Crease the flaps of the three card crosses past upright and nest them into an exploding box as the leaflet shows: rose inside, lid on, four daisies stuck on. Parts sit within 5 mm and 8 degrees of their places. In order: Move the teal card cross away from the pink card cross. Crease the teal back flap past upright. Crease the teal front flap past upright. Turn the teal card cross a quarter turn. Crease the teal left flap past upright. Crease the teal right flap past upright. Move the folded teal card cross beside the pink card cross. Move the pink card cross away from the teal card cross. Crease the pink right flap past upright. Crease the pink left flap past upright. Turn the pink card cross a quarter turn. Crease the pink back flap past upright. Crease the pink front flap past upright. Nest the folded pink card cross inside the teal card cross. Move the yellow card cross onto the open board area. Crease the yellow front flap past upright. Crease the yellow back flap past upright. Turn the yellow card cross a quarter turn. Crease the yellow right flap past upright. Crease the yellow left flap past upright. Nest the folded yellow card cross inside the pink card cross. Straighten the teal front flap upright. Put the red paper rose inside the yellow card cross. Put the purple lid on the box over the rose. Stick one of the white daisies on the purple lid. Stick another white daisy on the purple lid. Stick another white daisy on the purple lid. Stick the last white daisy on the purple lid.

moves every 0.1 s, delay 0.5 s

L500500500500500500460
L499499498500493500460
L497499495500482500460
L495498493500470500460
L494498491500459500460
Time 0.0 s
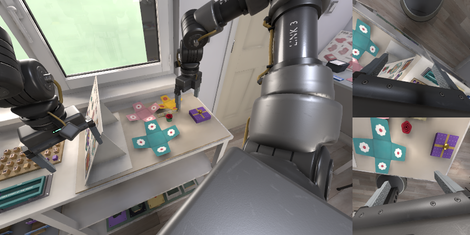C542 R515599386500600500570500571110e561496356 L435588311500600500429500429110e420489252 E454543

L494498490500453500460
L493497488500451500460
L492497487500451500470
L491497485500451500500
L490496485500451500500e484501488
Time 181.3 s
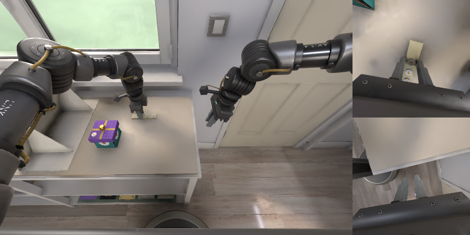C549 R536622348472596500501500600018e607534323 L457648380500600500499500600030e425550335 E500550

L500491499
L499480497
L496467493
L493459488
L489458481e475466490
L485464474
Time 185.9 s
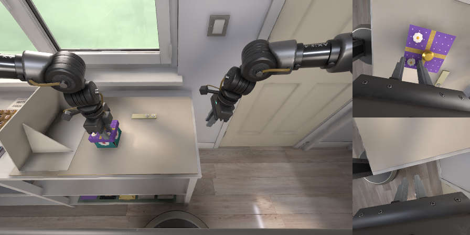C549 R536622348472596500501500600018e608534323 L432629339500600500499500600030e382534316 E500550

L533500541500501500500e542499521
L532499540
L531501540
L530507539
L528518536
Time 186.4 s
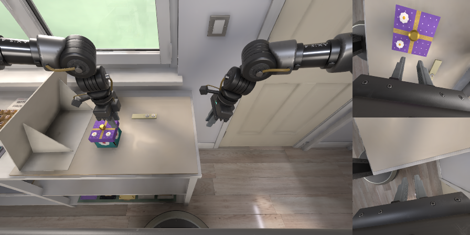C549 R536622348472596500501500600018e607534323 L441622351500600500499500600030e390530321 E500550

L523529531
L517535522
L510532513
L504522506
L501511503
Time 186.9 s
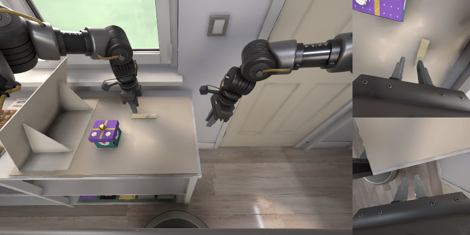C549 R536622348472596500501500600018e607534323 L458624372500600500500500600030e414532331 E500550

hold
hold
hold
L499509499
L499518499
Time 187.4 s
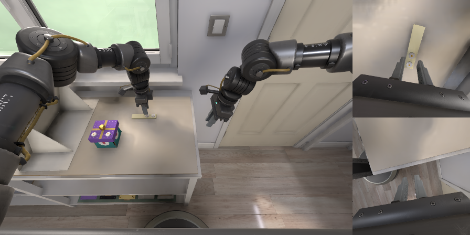C549 R536622348472596500501500600018e608534323 L465639380500600500500500600030e430545335 E500550

L499521499
L499518500
L499511500
L500504499
hold
hold
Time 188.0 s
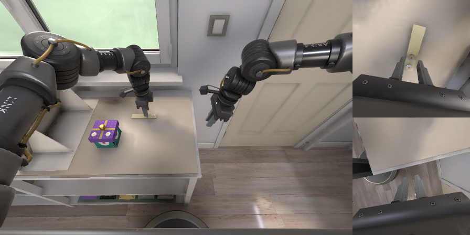C549 R536622348472596500501500600018e607534323 L465642380500600500499500600030e430547336 E500550

L500500500500500500485
hold
hold
hold
hold
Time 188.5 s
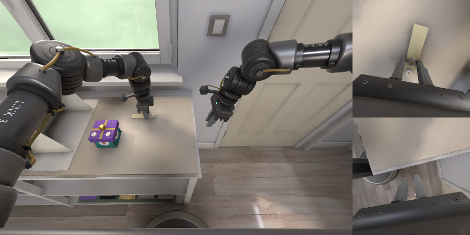C549 R536622348472596500501500600018e607534323 L465647380500600500500500600030e431551336 E500550

hold
L500497500500500500496
L498487499e497488499
L496474498e492477498
L491462495
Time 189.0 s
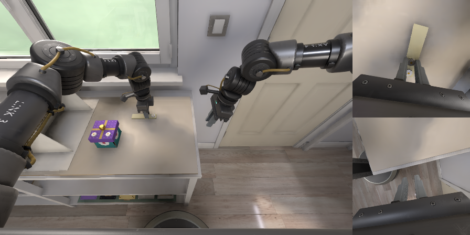C549 R536622348472596500501500600018e607534323 L465647380500600500500500600018e431551336 E500550

L487454492
L483453490
L479455488
L472464483
L464473479
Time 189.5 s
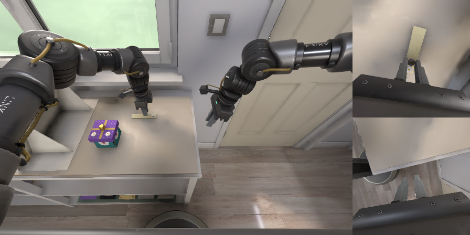C549 R536622348472596500501500600018e607533323 L463637379500600500500500600018e427542335 E500550

L459486476e456485482
L456495475
L456500474
L455502473
L457505474
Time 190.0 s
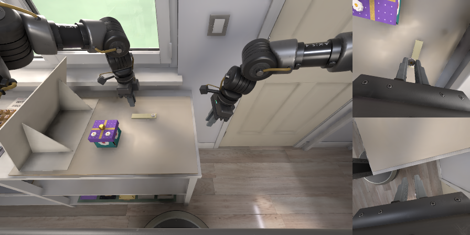C549 R535622348472596500501500600018e607533323 L452618373500600501500499600018e414529330 E500550

L459511476
L470517482
L482519490e486509492
L492512496
L498504499
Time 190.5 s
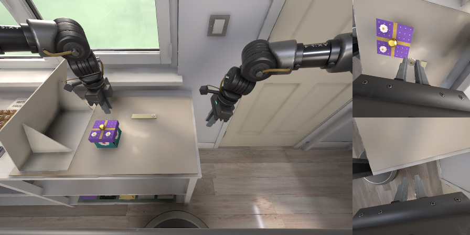C549 R536622348472596500501500600018e607534323 L429616359500600500500500600018e390526320 E500550

hold
hold
L500506500500499500500
L501513501
L501513501
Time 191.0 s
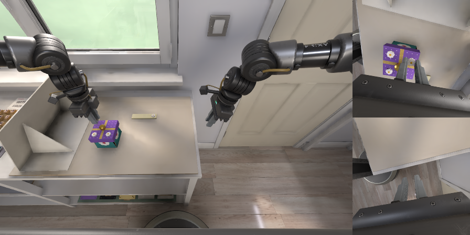C549 R536622347472596500501500600018e607534323 L417623353500600500500500600018e378531312 E500550

L500509501
L500507500
L500506499
L500504499
hold
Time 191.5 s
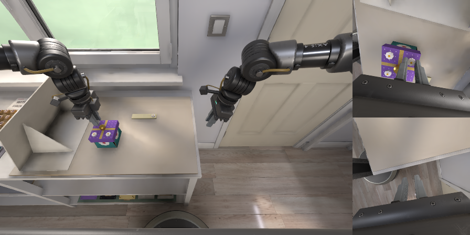C549 R536622348472596500501500600018e608534323 L417627353500600500499500600018e378533313 E500550

hold
L500500500
hold
hold
hold
hold
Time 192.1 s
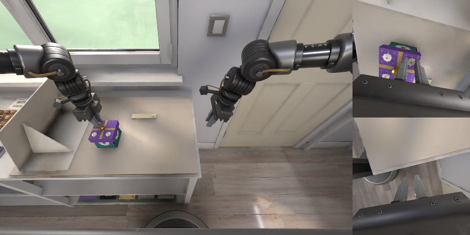C549 R536622348472596500501500600018e607534323 L417629353500600500499500600018e378534314 E500550

hold
hold
hold
L500500500500500500512
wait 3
L500497500
L501487500
L503475500
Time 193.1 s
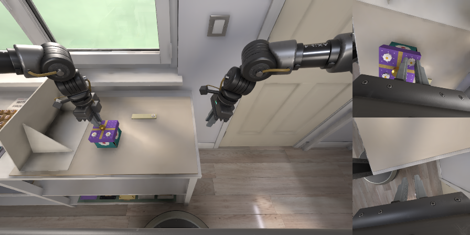C549 R536622348472596500501500600018e607534323 L417629353500600500499500600023e378534314 E500550

L506461502
L512454506
L523459511e522468505
L533468516e534469512
L541482521e540481518
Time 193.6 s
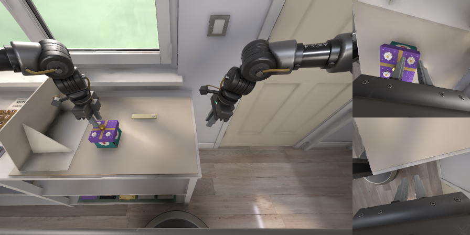C549 R536622348472596500501500600018e608534323 L418626353500600500499500600030e378533313 E500550

L546493523e543494522
L548499524e545500523
L548500524e547503522
L548501524e549503519
L547504522
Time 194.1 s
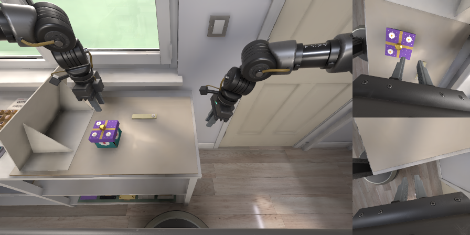C549 R536622348472596500501500600018e607534323 L431606360500600500499500600030e391518317 E500550

L545512522501501500500
L539523519
L527537514
L517547509
L511551506
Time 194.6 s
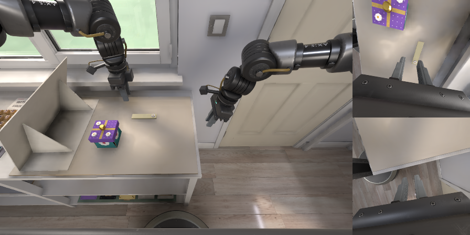C549 R536622348472596500501500600018e607534323 L454605371500600500499500600030e412518326 E500550

L508549505
L507541503
L505529502
L502515501
hold
